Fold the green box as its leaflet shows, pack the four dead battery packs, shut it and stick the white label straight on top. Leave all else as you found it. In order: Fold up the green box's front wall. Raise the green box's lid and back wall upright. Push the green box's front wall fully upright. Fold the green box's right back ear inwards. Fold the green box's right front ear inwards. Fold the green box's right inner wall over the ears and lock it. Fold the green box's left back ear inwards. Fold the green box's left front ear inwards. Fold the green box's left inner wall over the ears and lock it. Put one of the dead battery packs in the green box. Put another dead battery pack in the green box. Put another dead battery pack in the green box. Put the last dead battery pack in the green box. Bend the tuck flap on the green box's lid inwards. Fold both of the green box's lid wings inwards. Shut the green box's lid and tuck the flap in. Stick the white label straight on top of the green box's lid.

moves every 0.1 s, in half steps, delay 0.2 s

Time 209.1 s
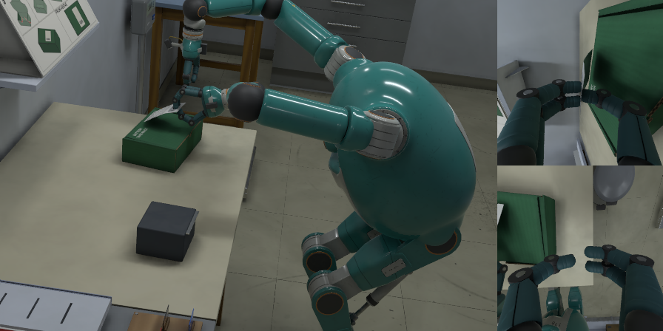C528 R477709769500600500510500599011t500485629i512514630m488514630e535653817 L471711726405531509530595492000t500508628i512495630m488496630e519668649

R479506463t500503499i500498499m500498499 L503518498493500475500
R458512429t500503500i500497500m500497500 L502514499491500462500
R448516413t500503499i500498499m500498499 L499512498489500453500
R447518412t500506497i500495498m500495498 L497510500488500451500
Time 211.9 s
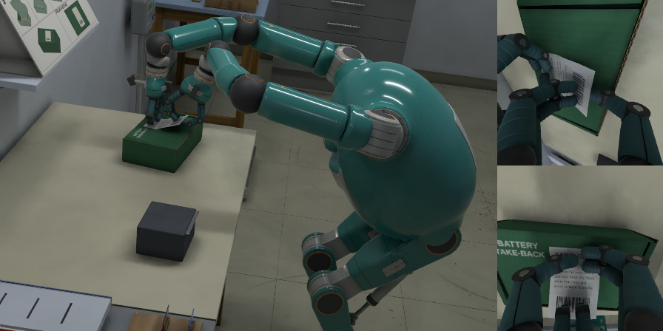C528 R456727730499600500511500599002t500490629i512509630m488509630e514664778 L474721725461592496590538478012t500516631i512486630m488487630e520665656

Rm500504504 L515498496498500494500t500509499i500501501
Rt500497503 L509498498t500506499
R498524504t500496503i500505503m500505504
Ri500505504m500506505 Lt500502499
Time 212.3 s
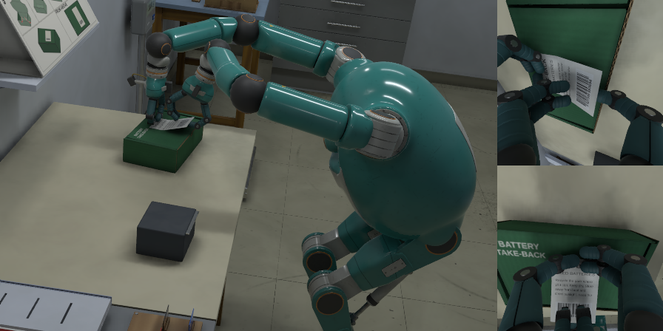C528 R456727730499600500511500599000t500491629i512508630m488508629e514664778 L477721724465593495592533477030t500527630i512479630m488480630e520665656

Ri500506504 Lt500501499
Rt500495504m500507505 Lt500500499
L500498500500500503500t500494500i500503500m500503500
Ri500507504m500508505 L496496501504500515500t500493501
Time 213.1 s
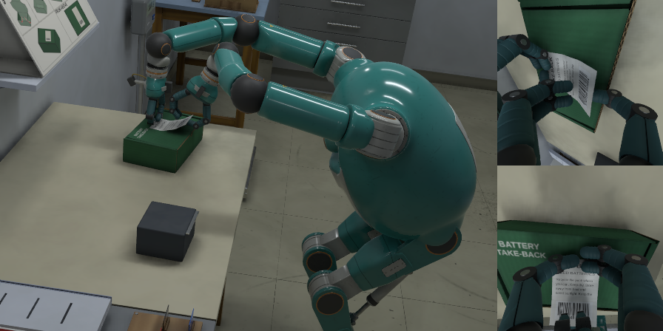C528 R456727730499600500511500599001t500490629i512508630m488508630e514664778 L477719724452588497586546479021t500521630i512483631m488484630e520664653

Rt500494504i500508505 L504500499507502525500t500496500i500505500m500505500
L503504500504500515500t500496500i500505500m500505500
Ri500508505m500509506 L502506499t500496500i500505500m500505500
Rt500494505 Lt500495500i500505500m500505500
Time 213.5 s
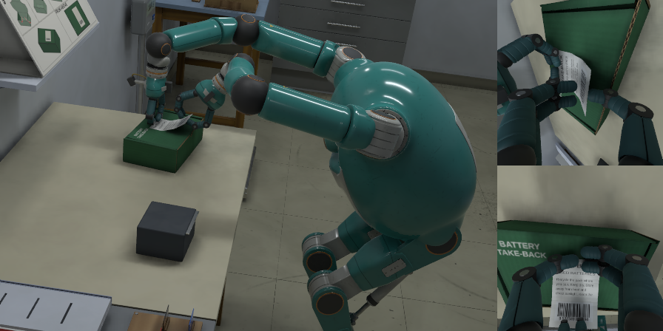C528 R456727730499600500511500599002t500489629i512509630m488509630e514664778 L478718724435576502575564482011t500517630i512489631m488489630e520663649

Ri500508505m500510506 Lt500495500i500505500m500505500
Ri500509505 Lt500495500
Lt500495500
Rm500510506 Lt500495500i500501500m500501500
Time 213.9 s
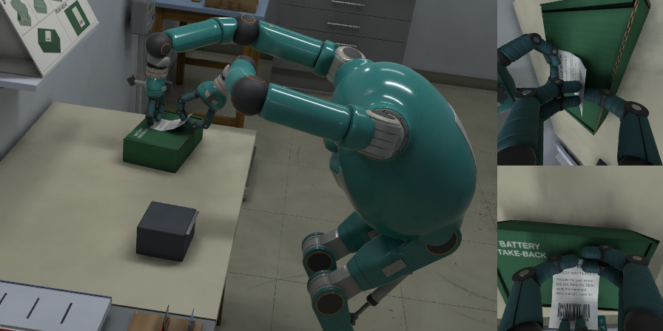C528 R456727730499600500511500599003t500489629i512510630m488509630e514664778 L478719724435576502574565482000t500511630i512494631m488495631e520663649

Ri500508505 Lt500497497i500503498m500502498
Lt500493494i500508495m500507495
Rm500510506 Lt500488490i500512492m500512492
L497504502t500486489i500513491m500513492
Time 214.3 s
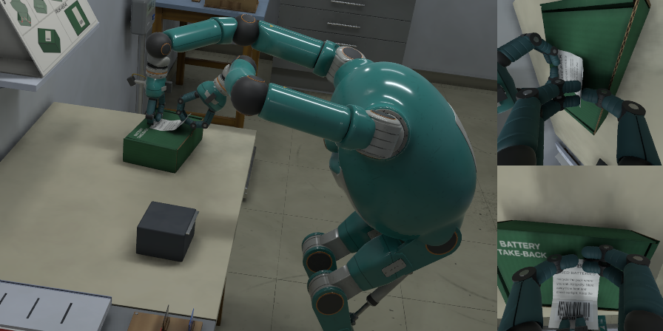C528 R456727730499600500511501599004t500489629i512510630m488510630e514664778 L478719724435576502574565482000t500509630i512494631m488495630e520663649

Rt500494505 Li500513492
Ri500508506
Lm500512493
hold
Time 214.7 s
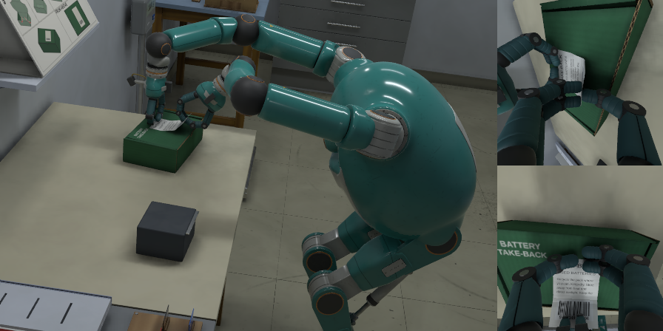C528 R456727730499600500511500599004t500489629i512510630m488510630e514664778 L478719724434576501574565482000t500508629i512496630m488496630e520664649

Rm500509506
R500518507t500494504i500507505
R502504506
R498494507
R490486507m500506504
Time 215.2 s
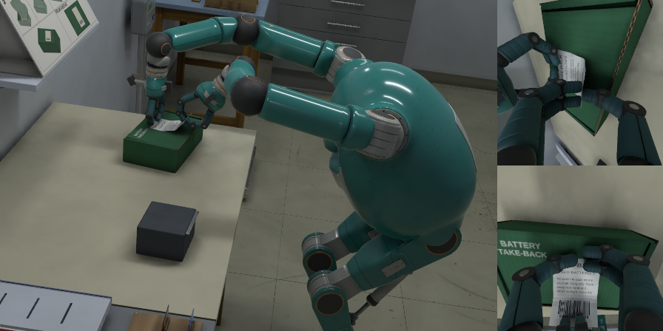C528 R456726730499600500511500599007t500487631i512511632m488512632e514664778 L478719724435576501574565482000t500508629i512496630m488496630e520664649

R483486508t500501499i500502501m500503502
R476492506t500505497i500495497m500495497
R481500505500498500500t500505497i500494496m500492495
R491506502t500504497i500494496m500493495
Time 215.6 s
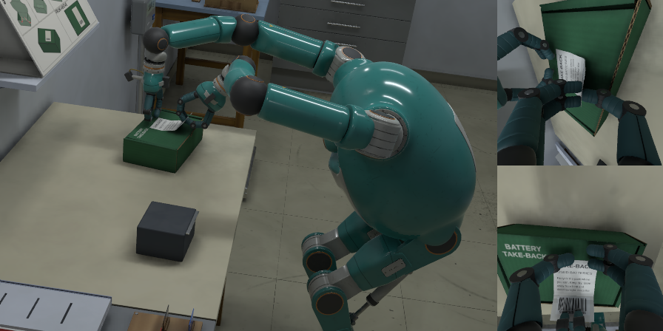C528 R453724731500600500511500599015t500485632i512516635m488518636e514664775 L478719724435576502574564482000t500508629i512496630m488496630e520664649

hold
Rm500498498
Ri500499499
hold
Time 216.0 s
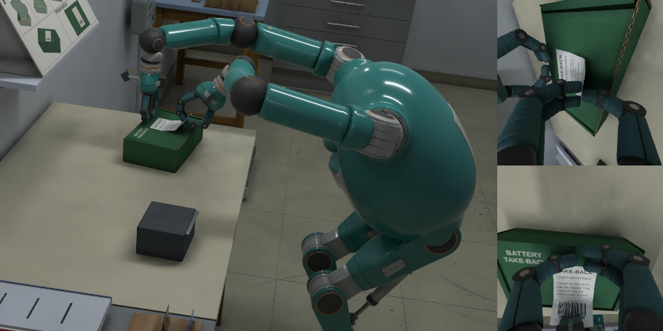C528 R452724732500600500510500599004t500489629i512510631m488510631e514665774 L478719724435576502574564482000t500508629i512496630m488496630e520664649

hold
R498508501
R498514501
R498516501 L497492502501500502500
R500514500 L494482505501500504500
R500510500 L492476506502502509500
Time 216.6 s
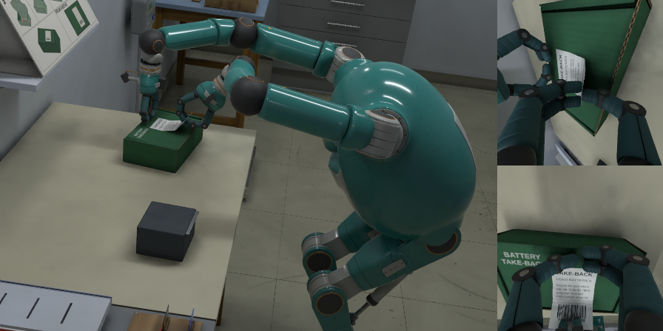C528 R451726732500600500510500599004t500489629i512510631m488510630e514666774 L478719724435576502574564482000t500508629i512496630m488496630e520664649

L492476503501502512500
Rm500500501 L493478500504500515500
Rt500500501 L494478502505500516500e503488498
Ri500501501 L498480501506500521500e504484499
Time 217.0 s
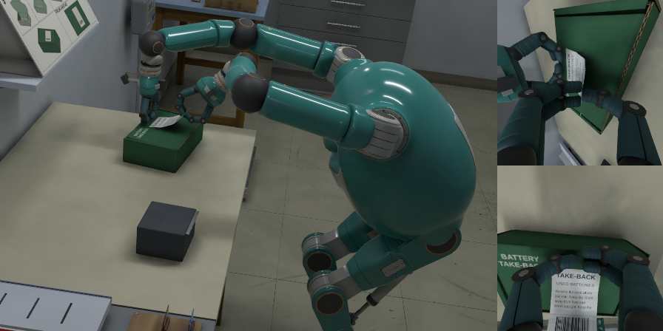C528 R451727732500600500510500599004t500489629i512510630m488510630e514666774 L476714725430572503570569482000t500508629i512496630m488496630e520662649

L502480499505500526500e502492496
L505484496506500531500e500502500
Rt500499501m500500501e502496499 L508490497508498534500
Ri500501501 L509494498508500534500
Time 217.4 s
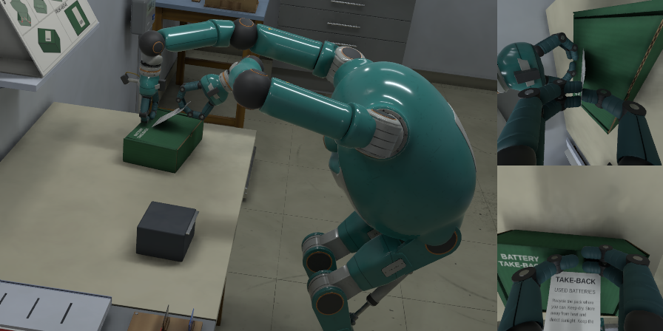C528 R451727732500600500510500599003t500489629i512510630m488510630e514666774 L476709725420559506558580485000t500508629i512496630m488496630e521659648

Rt500499502 L507496500508500530500
Ri500501502m500500502 L503500500505500519500
L500500500502500509500
hold
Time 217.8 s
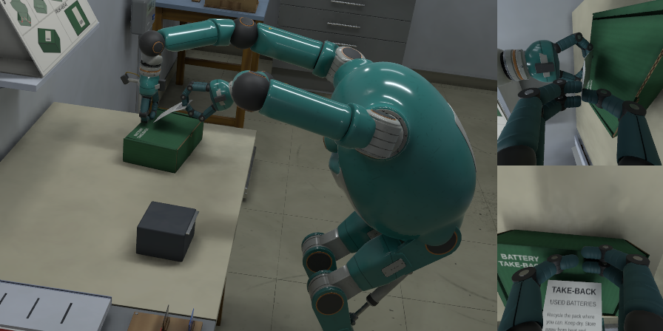C528 R451727732500600500510500599003t500489629i512510630m488510630e514665774 L477706725407536509536593492000t500508629i512496630m488496630e520662650

Lt500487491i500512492
L498502501
hold
R500508500i500502501
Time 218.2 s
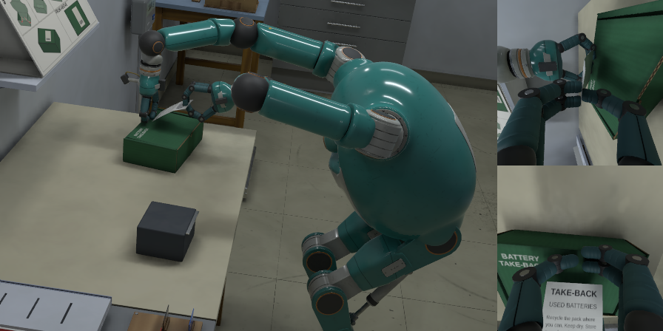C528 R451726732500600500510500599003t500489630i512509631m488510631e514665774 L477706725406534509533594492000t500508629i512496630m488496630e520662650

R500496500
R501480502t500498501
R500460500t500499500i500501500m500500499 L494502502
R500450500t500500499i500499499 L491504505501500502500
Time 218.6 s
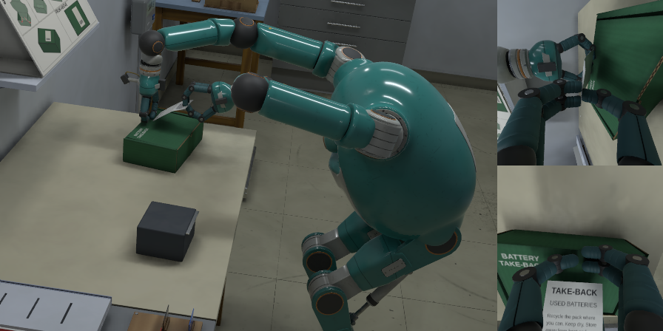C528 R451726732500600500510500599004t500489630i512510631m488510632e514665774 L477707725406534509534594492000t500508629i512496630m488496630e520662650

R502460499t500501499 L484512505
R503476500 L476516506500500503500
R501490502 L478520507
L484520505
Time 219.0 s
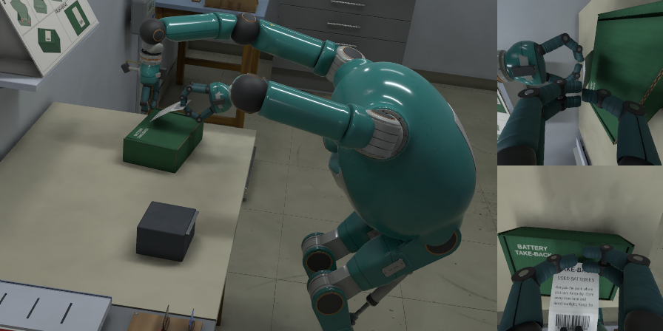C528 R452717732500600500510500599005t500488630i512511631m488510631e515661773 L475708725406533509533594492000t500508629i512496630m488496630e520663650

L491520502499502496500
L500520500499502488500
L503520498496500475500
R502502499 L506520498490500465500
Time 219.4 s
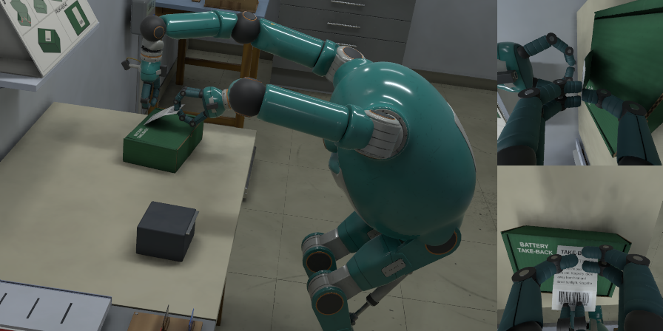C528 R452716732500600500510500599004t500489630i512510631m488510631e515661773 L471712727406534509533594491000t500508629i512496630m488496630e519666652

R506508498 L503518498489500456500
R509518498 L502516499489500453500
R513524497 L500514500489500453500
R515526496 L498512501489500456500
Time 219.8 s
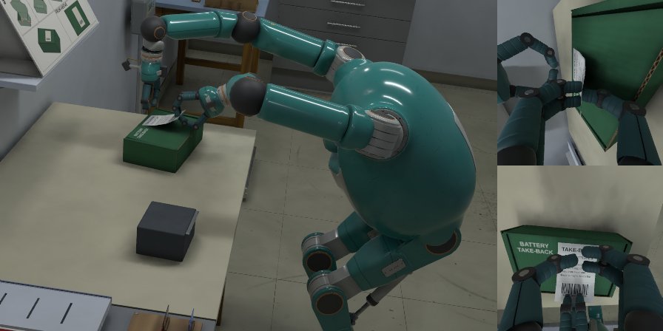C528 R452717732500600500510500599004t500489630i512510631m488510631e515661773 L472717726417556506555582486000t500508629i512496630m488496630e520664650

R515524496 L497508502491500462500
R516524495 L497506502494500469500
R513520497 L498506501494500476500
R507516500 L498506501494500479500
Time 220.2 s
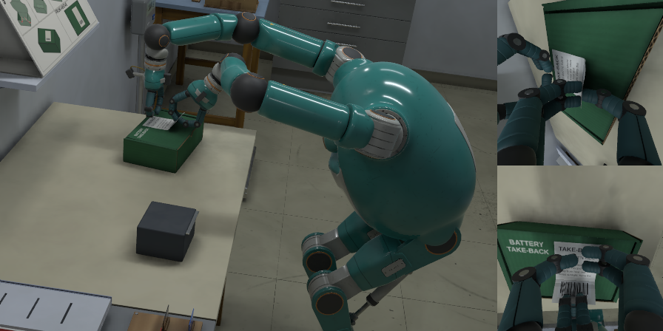C528 R455722731500600500510500599004t500489630i512510631m488510631e515662777 L472720726440580500578559480000t500508629i512496630m488496630e520663653

R504516499 L498502501497500487500
R502518499
R500518500e499502498
R500520500
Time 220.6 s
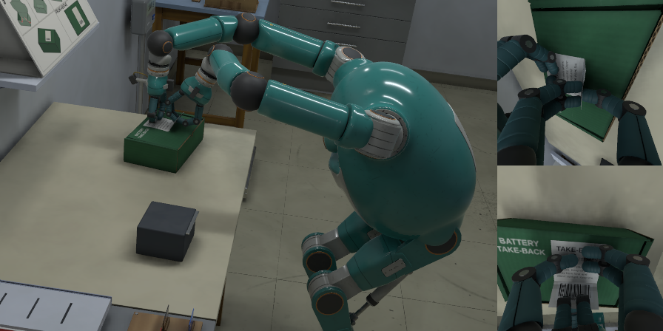C528 R457726731500600500510500599004t500489630i512510631m488510631e515664779 L472721726453588498586546479000t500508629i512496630m488496630e520663656

R498522501
hold
Rt500499501i500501502m500501501
Rt500501500i500500501m500499501
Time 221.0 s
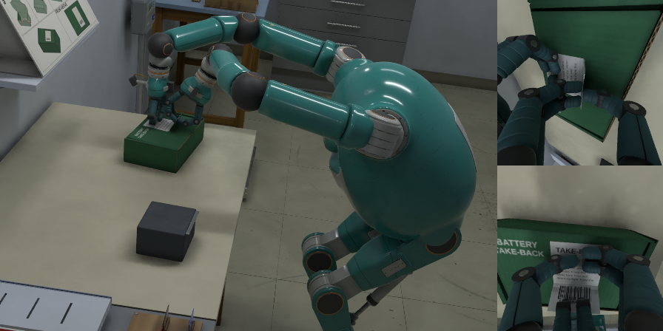C528 R457727730499600500510500599003t500489628i512510629m488510629e515663779 L472721726453588498586546479000t500508629i512496630m488496630e520664656

Rt500503499i500498500m500498500 L501502502499500498500t500490494i500509494m500510494
R498522501 L498502501t500497498i500503498m500504498
R500522500m500498500 L498502501499500496500t500501500i500499500m500499500
L500504500497500490500t500502500i500498500m500498500
L502506499495500484500t500503500i500496500m500496500
Rt500499501m500500502 L504508499495500481500t500504500i500495500m500495500
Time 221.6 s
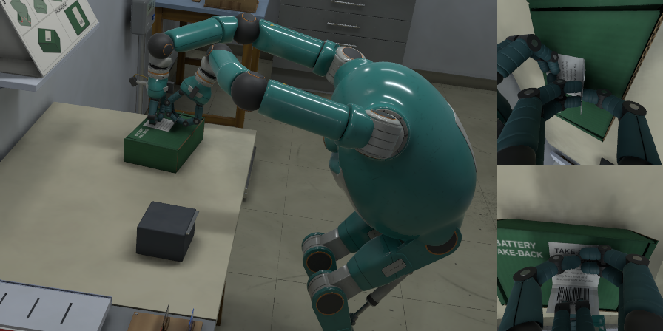C528 R457727731499600500510500599000t500492627i512508627m488508628e515664779 L472721726454589497587544478000t500509629i512496631m488496630e520664656

Ri500501502 L504510499494500479500t500508500i500491500m500491500
R499520498t500499502m500501502 L504508499494500479500t500508500
L503506500497500482500t500508500
L504504499497500487500
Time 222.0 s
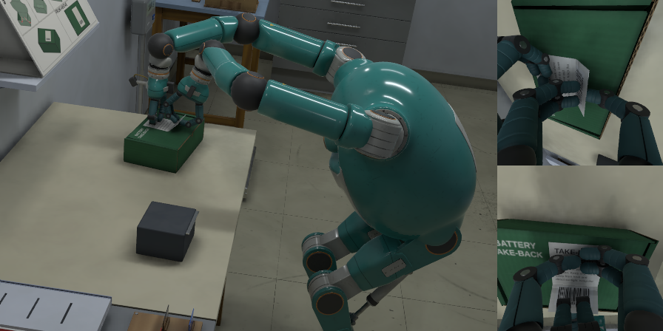C528 R457727731499600500510500599000t500492626i512507627m488507627e515664779 L474723726467594494592531477006t500514630i512491631m488491630e520665660

Rt500498502 L506502498497500490500
Ri500501503 L508500497497500492500
L509500498498500494500t500502499
L509498498499500496500
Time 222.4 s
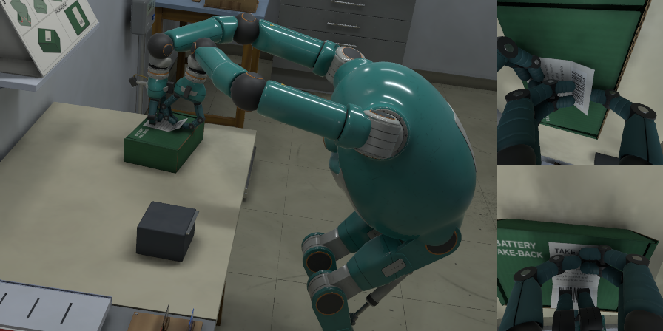C528 R457727731499600500510500599000t500492626i512508627m488507627e515664779 L475724726477597492595520476017t500519630i512486631m488486630e520667663

L509498498499500496500t500502499
L505498496t500498500
L503502498499500498500t500495500
L503502498500500497500
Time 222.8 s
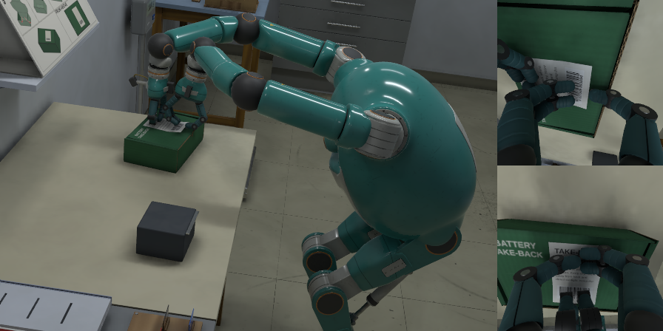C528 R457727731499600500510500599000t500492626i512508627m488507627e515664779 L477724725481598490596516476018t500521629i512485631m488486630e520667664

L504502499500500497500
L503502498
L502502499
L499502498
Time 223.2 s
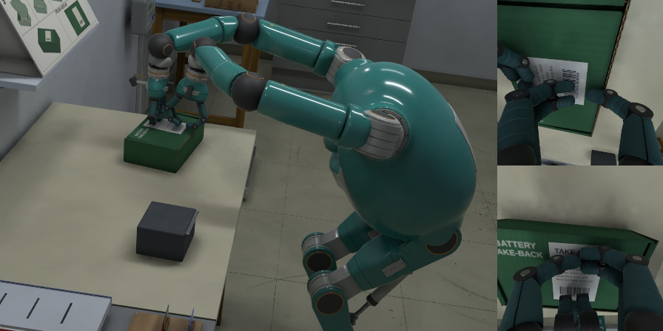C528 R457727731499600500510500599000t500492626i512508627m488507627e515664779 L478724725483598490596515476014t500516629i512485631m488486630e520667663

hold
hold
R499504498 L510498497t500505500i500495500m500495500
R499492498 L521494494t500508500i500492500m500491500
